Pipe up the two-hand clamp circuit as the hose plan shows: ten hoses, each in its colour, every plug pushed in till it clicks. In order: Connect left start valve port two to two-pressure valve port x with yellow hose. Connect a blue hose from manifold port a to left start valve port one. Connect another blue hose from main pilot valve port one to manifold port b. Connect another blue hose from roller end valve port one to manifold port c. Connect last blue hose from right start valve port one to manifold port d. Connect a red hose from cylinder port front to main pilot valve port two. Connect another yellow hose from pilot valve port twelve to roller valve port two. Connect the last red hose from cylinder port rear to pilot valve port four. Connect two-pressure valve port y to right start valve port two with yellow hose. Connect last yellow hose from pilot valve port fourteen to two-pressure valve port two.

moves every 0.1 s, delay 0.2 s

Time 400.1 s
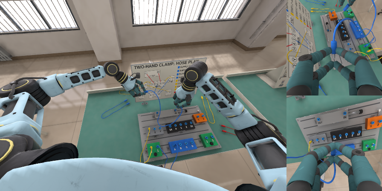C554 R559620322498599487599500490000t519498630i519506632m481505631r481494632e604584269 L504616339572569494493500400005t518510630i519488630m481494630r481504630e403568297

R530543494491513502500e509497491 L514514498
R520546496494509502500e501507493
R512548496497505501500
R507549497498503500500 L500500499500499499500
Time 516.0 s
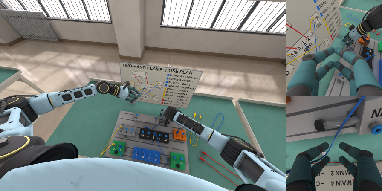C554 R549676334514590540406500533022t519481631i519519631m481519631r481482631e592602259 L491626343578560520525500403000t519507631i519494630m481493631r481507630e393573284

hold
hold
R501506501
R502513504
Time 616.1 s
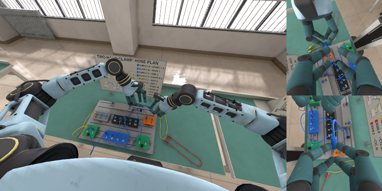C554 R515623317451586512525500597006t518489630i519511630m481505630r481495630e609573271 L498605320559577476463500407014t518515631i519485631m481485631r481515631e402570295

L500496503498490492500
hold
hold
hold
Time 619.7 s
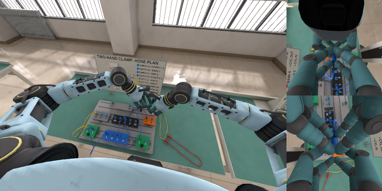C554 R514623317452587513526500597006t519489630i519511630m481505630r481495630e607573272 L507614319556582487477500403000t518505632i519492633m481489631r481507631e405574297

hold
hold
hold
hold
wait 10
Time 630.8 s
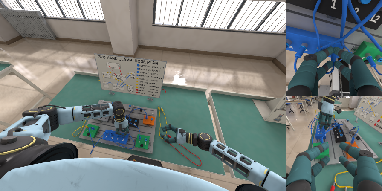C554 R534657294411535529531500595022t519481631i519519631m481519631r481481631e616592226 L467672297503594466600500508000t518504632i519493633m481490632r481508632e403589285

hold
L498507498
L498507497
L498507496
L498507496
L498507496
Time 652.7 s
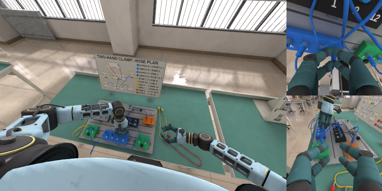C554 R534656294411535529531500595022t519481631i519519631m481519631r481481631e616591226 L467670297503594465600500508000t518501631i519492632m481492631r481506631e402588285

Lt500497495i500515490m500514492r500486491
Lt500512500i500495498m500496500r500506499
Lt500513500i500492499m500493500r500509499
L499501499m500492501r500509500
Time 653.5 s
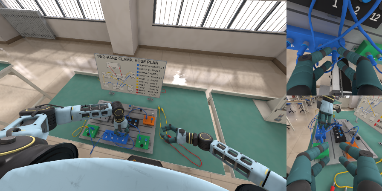C554 R534656294411535529531500595022t519481631i519519631m481519631r481481631e616591226 L467670296503594466600500509013t518515631i519486631m481484631r481516631e402587284

R498501500498490493500 Li500499501
R496502501498482488500 Lm500499501
R496503501498474483500 L499499500
R495504501499467478500 L499491502i500499500
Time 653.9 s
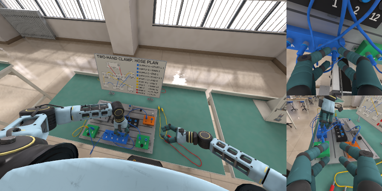C554 R533657294411542518520499598022t519481631i519519631m481519631r481481631e617590231 L467670296503594466600500509014t518515631i519485631m481483631r481515631e402587285

R496506500500463474500 L499481505t500506500i500493500m500493500r500506500
R496507499504461471500 L499470508t500518500i500479499m500479499r500518500
R497507498507460471500e481494553 L498463508t500518500i500475498m500475498r500518500
R497507497511459473500e478493549 L498463507m500477498
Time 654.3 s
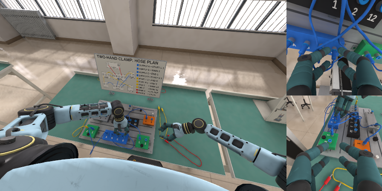C554 R532659292426566483477499597022t519481631i519519631m481519631r481481631e614588248 L466664297503594467600500509026t518521631i519479632m481478632r481520631e400585285

R498507496513459475500 L499467504m500485498
R499507494516458478500 L500471503i500501501m500501500
R500508494517457481500 L501473501i500505501m500507501
R501509494518456485500 L503473501500502500500m500508501
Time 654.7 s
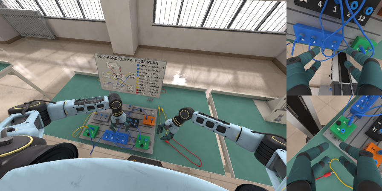C554 R532663291459585468437499578022t519481631i519519631m481519631r481481631e607587263 L466654300503594467600500509057t518534631i519460630m481457630r481533631e398581285

R503510494518455488500 L506473501501504500500
R504510494518454492500 L512473500503509500500i500502500
R506510495516454496500e494494511 L518472501505514500500
R507510496513453499500 L530470500509523499500
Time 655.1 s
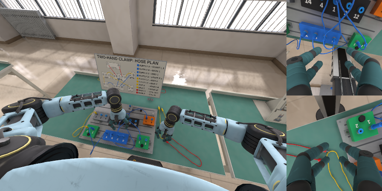C554 R534667290494597478403500526022t519481631i519519631m481519631r481481631e602586269 L468643301502595468600500504052t518534631i519465631m481465631r481534631e399578287

R508510498510452500500 L542468500513531498500e535502530
R508511500507452501500 L552466499516539496500e544500534
R508513501505453502500 L557464499517543493500
R507516502505456502500 L558464497517544490500
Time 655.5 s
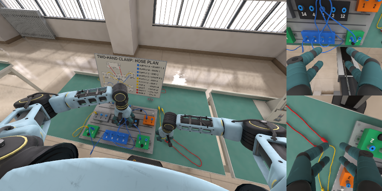C554 R537670289503599490403500474022t519481631i519519631m481519631r481481631e601583272 L479633302496598480597499475052t518534631i519466631m481465631r481534631e409579297

R506518502505461503500 L557465496517543486500
R504521501504471503500 L555466496517542482500
R503521500503481503500 L554467496517540477500
R502515499502490502500 L554471497516537472500
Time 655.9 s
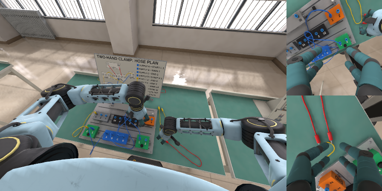C554 R539677291502600498433500426022t519481631i519519631m481519631r481481631e600583273 L502618302507600505564500423052t518534631i519466631m481465631r481534631e423577306

R501507500 L552475498514533467500e491501496
L547480499511528465500
R499500499 L540484500508523466500
L530488501505516472500
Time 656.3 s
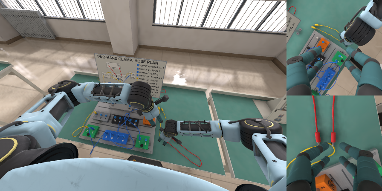C554 R539681291500600500440500420022t519481631i519519631m481519631r481481631e600584272 L520610302540591513530500405052t518534631i519466631m481465631r481534631e423577306

L520492502503511479500
L511496501501506487500
hold
hold
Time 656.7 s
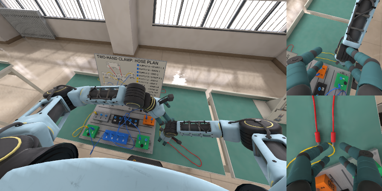C554 R539681291500600500439500420022t519481631i519519631m481519631r481481631e600584272 L532605302568573507510501401052t518534631i519466631m481465631r481534631e419580302

hold
hold
hold
hold
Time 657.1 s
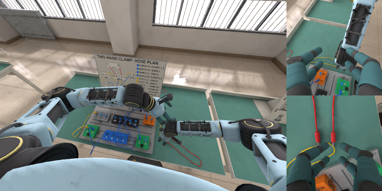C554 R539681291500600500439500420022t519481631i519519631m481519631r481481631e600584272 L532605302571571506509500400052t518534631i519466631m481465631r481534631e418581302

hold
L500501498
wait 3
R501503498503500503500
R502507498506501507500
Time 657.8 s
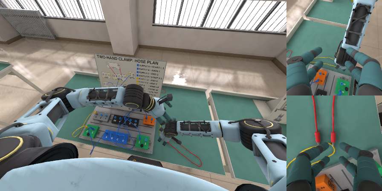C554 R539681291500600500439500420022t519481631i519519631m481519631r481481631e600584272 L532605302571571506509500400052t518534631i519466631m481465631r481534631e418581301

R504512497508501510500
R504514497509501512500
R503514497508500510500
R502512498506500507500
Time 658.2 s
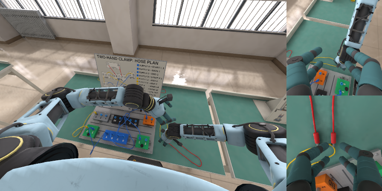C554 R540685291490599508439500421022t519481631i519519631m481519631r481481631e604585267 L532605302571571506509500400052t518534631i519466631m481465631r481534631e418581301

R500511499
R499510500t500505500i500494500m500495500r500505500
R498506500
Rt500505500r500505500
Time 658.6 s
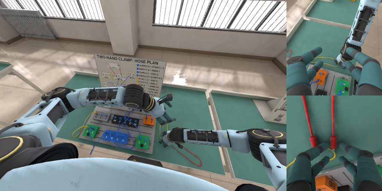C554 R540689291484598513439500421020t519482631i519518631m481518631r481482631e605587265 L532605302571571506509500400052t518534631i519466631m481465631r481534631e418581302

Rt500505500i500495500m500495500r500505500
Rt500505500i500495500m500495500r500505500
Rt500505500i500495500m500495500r500505500
Rt499500500i500499500m500495500r500505500
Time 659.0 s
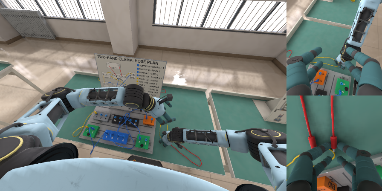C554 R540689291484598512439500421010t519488631i519513631m481511631r481489631e605587265 L532605302571571506509500400052t518534631i519466631m481465631r481534631e419581302

Rm500495500r500505500
Rm500495500r500505500
Rt500505499i500494498m500496498r500505498
Rt500512495i500483493m500486492r500515492
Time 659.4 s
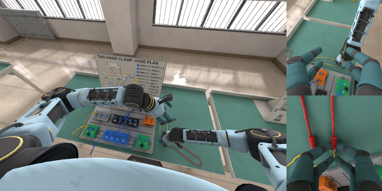C554 R540689291484598512439500421010t518487631i519513631m481507631r481493631e605587265 L532605302571571506509500400052t518534631i519466631m481465631r481534631e419581302

Rt500518491i500474486m500477485r500524484
R501502499t500519490i500472484m500475483r500525483
R502494499m500476484r500524484
R504485498500501500500t500517492i500473485m500476485
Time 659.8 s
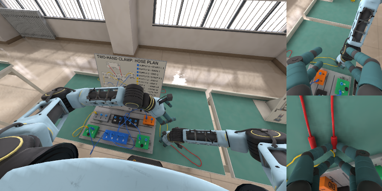C554 R540689291484598512439500421005t518490630i519512630m481505630r481495630e605587265 L532605302571571506509500400052t518534631i519466631m481465631r481534631e419581302

R505472499500506499500t500515493i500476487m500479487r500521487
R507465500499512498500t500512495i500479490m500482490r500518490e514483498 L498499499t500494500i500506500m500506500r500494500
R511464504497523497500t500514493i500476488m500480488r500520487 L490500501t500488500i500512500m500512500r500488500
R514468508495533497500t500516492i500474486m500477486r500523485 L481502505t500488500i500512500m500512500r500488500
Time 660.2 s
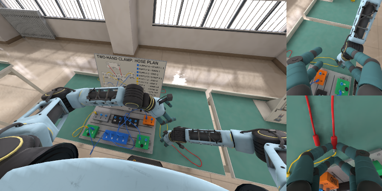C554 R542681291486598513433500425005t518490630i519512630m481505630r481495630e609583263 L532605302571571506509500400050t518533631i519466631m481466631r481533631e418581301

R516474511494541497500t500517491i500473485m500476485r500524484 L468505510t500488500i500512500m500512500r500487500
R516480513494544497500 L458506514t500495500i500511500m500511500r500494500
R517485514494545497500 L452507515t500495500i500505500m500505500r500494500
R518487516494545498500 L451509516t500496500i500505500m500505500r500495500
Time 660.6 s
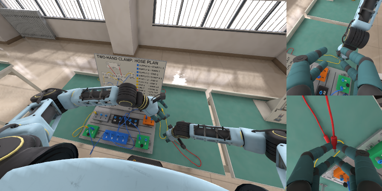C554 R548671294495599511407499463005t518490630i519511630m481505630r481495630e612580262 L522607305571570506509500400022t518519631i519480631m481480631r481520631e408578297

R519488517494546499500 L459515516500498499500t500492498i500510497m500510497r500488496e464482474
R520489519493546501500e501496501 L474523515500495497500t500498500i500502500m500502500r500498500e477491480
R523489521492545502500 L506532510501492495500
R525488523492544504500 L537538502501490493500
